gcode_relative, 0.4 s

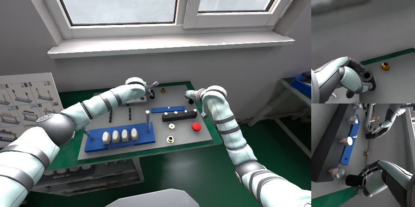R 572 -298 67, 44 -43 -79, 70 71 0, 23, tips 13 21 104, 20 57 105, 5 56 105. L 646 -78 68, 11 -51 -86, -98 -21 0, 21, tips 12 -20 104, 21 -55 106, 6 -53 105. Base. Head -9 41. Camera 151 -16 551, 64 -12 -76, -16 -99 2

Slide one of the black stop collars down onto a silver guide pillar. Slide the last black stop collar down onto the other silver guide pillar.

T1 G91 G1 X-34.6 Y60.4 Z65.1 A0.1 B-0.2 C16.8 S7.7
T2 G91 G1 X-43.3 Y58.3 Z61.3 A0.2 B-0.2 C-10.1 S4.5
T2 M100 (index) -0.3 1.0 0.0
